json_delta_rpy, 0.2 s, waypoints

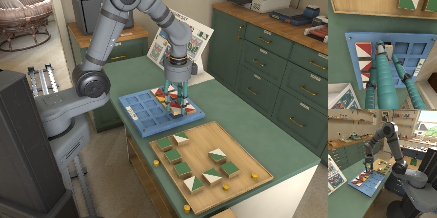R 415 -304 60, 0 0 -100, -100 -5 0, 54. Base. Camera -411 -568 671, 76 29 -58, 36 -93 0

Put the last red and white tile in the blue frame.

{"arm": {"position": {"x": 0.0, "y": 0.0, "z": -8.0}, "rotation": {"roll": 0.0, "pitch": -0.2, "yaw": 0.8}, "grip": 0.35}, "base": {"forward": 0.3, "left": 0.4, "turn_left": 0.0}}
